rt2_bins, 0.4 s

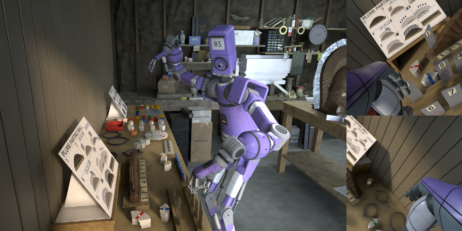R 333 -371 545, 1 0 -100, 100 0 1, 96, tips 15 -12 123, 21 106 124, 4 106 125, -13 107 122. L 512 483 170, 8 -3 -100, -95 29 -9, 21, tips 15 -29 124, 24 -64 125, 6 -65 125, -10 -40 66. Base. Camera 986 1230 737, -41 -87 -28, -90 43 1

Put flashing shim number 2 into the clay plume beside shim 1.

0 128 128 128 128 128 128 0 128 128 128 128 128 128 128 128 128 128 128 128 140 158 121 128 128 129 200 128 128 128 128 128 128 128 128 128 128 128 128 128 128 128
